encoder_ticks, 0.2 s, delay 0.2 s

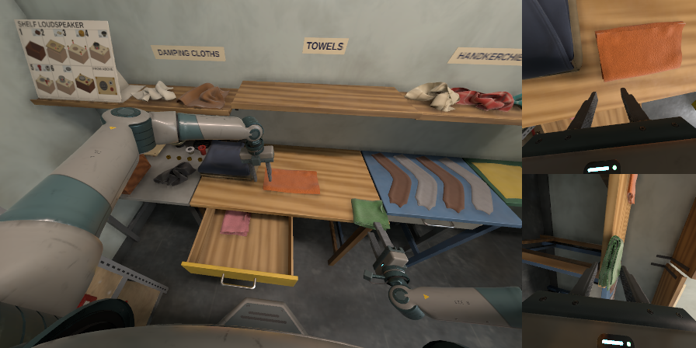R joints 46 65 -121 112 -57 -79 46, 492 -432 792, 97 -7 -24, 24 -2 97, 53. L joints 85 23 -102 87 90 -67 63, 646 50 892, 0 -16 -99, -1 -99 16, 56. Torso joints 763. Base. Camera 134 6 1487, 67 7 -74, 10 -100 0
2566,2790,673,3324,1402,1148,2575,53,3011,2306,890,3034,3069,1282,2769,56,763,0,0,2048

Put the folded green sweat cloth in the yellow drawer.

2596,2779,685,3297,1432,1189,2578,53,3011,2306,890,3034,3069,1282,2769,56,763,0,0,2048
